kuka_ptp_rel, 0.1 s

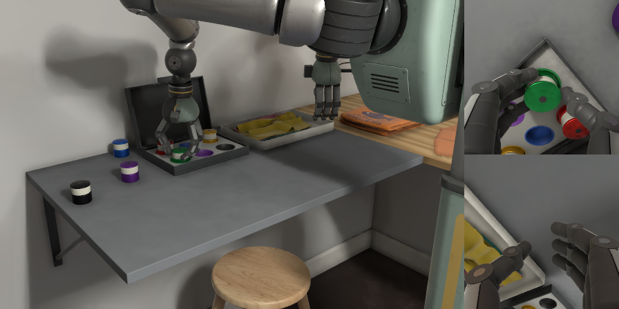R joints 114 25 -112 128 -72 5 42, 416 -106 115, 9 -6 -99, -85 51 -11, 24, tips 0 -21 145, 23 20 147, 0 20 147, -23 19 147. L joints 104 40 -119 97 -69 4 10, 558 265 46, 4 4 -100, 71 70 5, 42, tips 0 31 145, 23 -13 147, 0 -28 146, -23 -19 146. Torso joints 687. Base. Camera -461 869 479, 75 -56 -35, -61 -79 -1

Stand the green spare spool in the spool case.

R: GRIP(24.0)
L: GRIP(47.2)
L: SET_thumb({thumb_x 0.0, thumb_y 2.2, thumb_z 0.0})
L: SET_index({index_x 0.0, index_y -2.2, index_z 0.0})
L: SET_middle({middle_x 0.0, middle_y -2.2, middle_z 0.0})
L: SET_ring({ring_x 0.0, ring_y -2.3, ring_z 0.0})
